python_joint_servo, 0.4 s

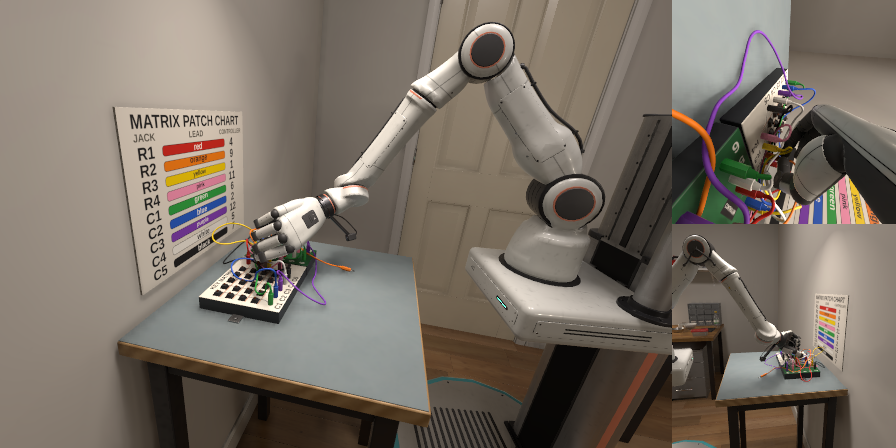R joints 14 34 115 -50 -54 -23, 748 -13 67, 83 -13 -54, 16 99 1, 0, tips 24 56 155, 26 77 158, 9 62 106, -14 57 94, -31 56 84. Torso joints 516. Base. Camera 557 677 413, 0 -94 -34, -100 -3 9
arm.servo_j([0.240, 0.591, 2.001, -0.880, -0.947, -0.400])
arm.gripper.move(0.000)
arm.move_thumb(0.024, 0.056, 0.155)
arm.move_index(0.026, 0.077, 0.158)
arm.move_middle(0.009, 0.062, 0.106)
arm.move_ring(-0.014, 0.057, 0.094)
arm.move_little(-0.031, 0.056, 0.084)
torso.move(0.516)
base.move(0.000, 0.000, 0.000)

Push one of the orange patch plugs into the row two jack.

arm.servo_j([0.238, 0.612, 1.991, -0.867, -0.952, -0.413])
arm.move_thumb(0.025, 0.061, 0.152)
arm.move_index(0.027, 0.070, 0.154)
arm.move_middle(0.009, 0.062, 0.100)
arm.move_ring(-0.014, 0.057, 0.090)
arm.move_little(-0.030, 0.056, 0.081)
